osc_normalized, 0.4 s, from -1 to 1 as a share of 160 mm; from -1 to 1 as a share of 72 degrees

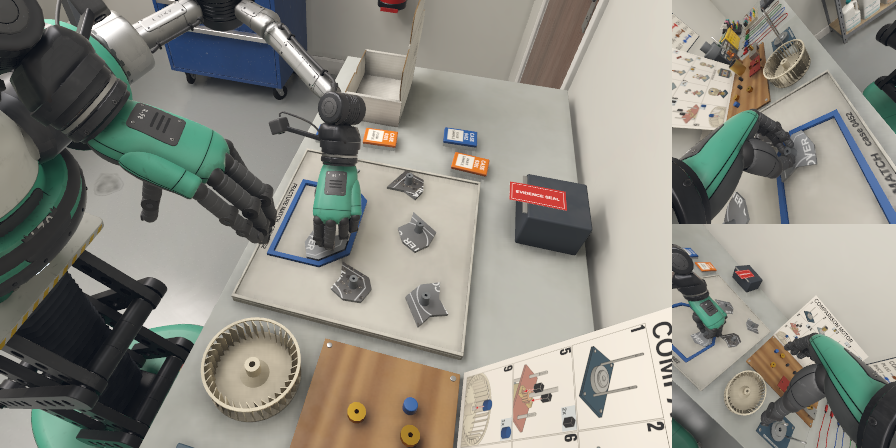R 426 -19 316, 0 -1 -100, 97 25 0, 96, tips 15 -12 123, 21 106 124, 4 106 125, -13 107 122, -28 104 102. L 487 205 44, 0 2 -100, -19 98 2, 7, tips 16 -35 125, 24 -57 125, 7 -56 126, -10 -41 61, -21 -40 55. Base. Camera 632 -283 653, -17 64 -75, 96 27 2

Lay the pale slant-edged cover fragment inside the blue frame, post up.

[0.000, 0.000, 0.000, 0.000, 0.000, 0.000, -1.00, 0.000, 0.000, 0.000, 0.000, 0.000, 0.000, 0.000, 0.000, 0.000, 0.000, 0.000, 0.000, 0.000, 0.000, 0.000, 0.006, -0.003, -0.014, 0.007, 0.002, -0.001, 0.77, -0.003, 0.047, 0.008, 0.004, -0.031, 0.007, 0.001, -0.031, 0.006, 0.000, 0.000, 0.000, 0.000, 0.000, 0.000, 0.000, 0.000, 0.000]
